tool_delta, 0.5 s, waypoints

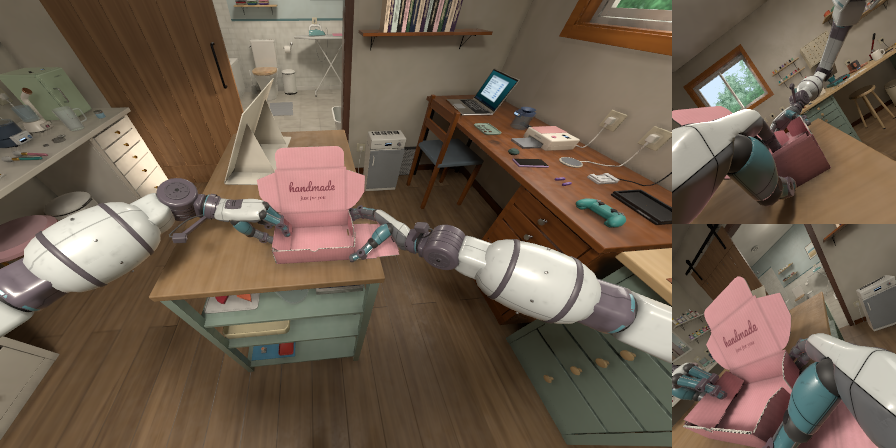R 42 497 435, -91 42 -6, -7 0 100, 119, tips 22 -21 147, 30 137 145, 6 136 153. L -167 483 422, 53 85 4, -85 53 -7, 16, tips 22 -33 153, 23 -85 155, 9 -55 85. Base. Head -6 46. Camera 524, 0 72 70, 100 0 0

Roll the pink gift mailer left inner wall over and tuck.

R500501500t501502500i500498500m500500499 L503506521476501500501t500500500i500500500m500499512 B500500500 E499500
